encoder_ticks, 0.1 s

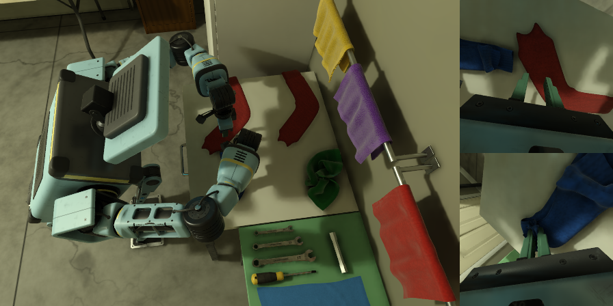R joints 144 18 -112 84 -67 103 -81, 517 -158 146, -29 -36 -89, 56 69 -46, 7. L joints 132 20 -81 96 96 -100 79, 513 56 191, 0 1 -100, -5 100 1, 32. Torso joints 252. Base. Camera 445 -549 1212, 6 44 -90, 99 -16 -1
3684,2256,775,3006,1283,3223,1131,7,3547,2281,1123,3136,3138,908,2946,32,252,0,0,2048

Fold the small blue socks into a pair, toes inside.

3685,2248,783,3020,1262,3222,1085,6,3547,2281,1123,3136,3138,908,2946,32,252,0,0,2048
